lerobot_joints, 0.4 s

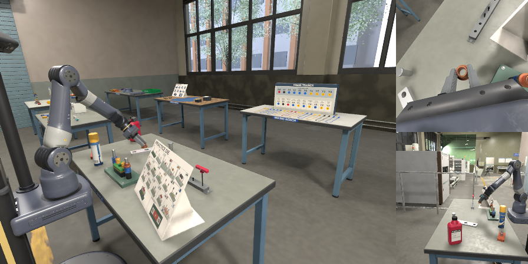R joints -20 24 105 -55 46 -77, 506 24 166, 46 -46 -76, -71 -71 -1, 26. Torso joints 471. Base. Camera -31 -1090 580, 63 72 -29, 75 -67 -4
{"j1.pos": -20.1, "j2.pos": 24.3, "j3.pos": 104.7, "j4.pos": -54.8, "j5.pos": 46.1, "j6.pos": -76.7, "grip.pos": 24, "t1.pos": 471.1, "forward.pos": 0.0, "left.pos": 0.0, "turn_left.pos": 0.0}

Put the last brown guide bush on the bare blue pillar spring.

{"j1.pos": -35.5, "j2.pos": 16.2, "j3.pos": 111.2, "j4.pos": -49.8, "j5.pos": 56.7, "j6.pos": -69.1, "grip.pos": 16, "t1.pos": 471.1, "forward.pos": 0.0, "left.pos": 0.0, "turn_left.pos": 0.0}
